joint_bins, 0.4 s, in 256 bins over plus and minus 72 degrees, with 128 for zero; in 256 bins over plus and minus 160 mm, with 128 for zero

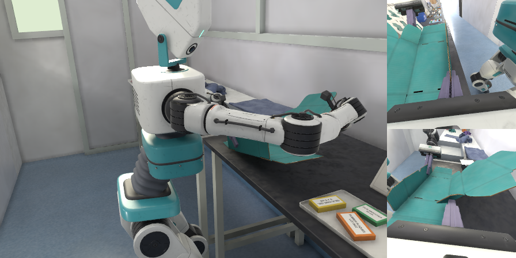R joints 86 51 -89 84 -44 65 -72, 515 -124 136, -3 78 -62, 100 3 0, 0. L joints 80 75 -105 124 -46 35 -77, 342 106 61, 3 -85 -53, -100 -3 0, 3. Torso joints 300. Base. Camera -151 -1085 575, 24 92 -32, 96 -27 -5

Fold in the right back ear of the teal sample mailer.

128 119 127 133 123 117 139 0 128 128 128 128 128 128 128 1 128 128 128 128
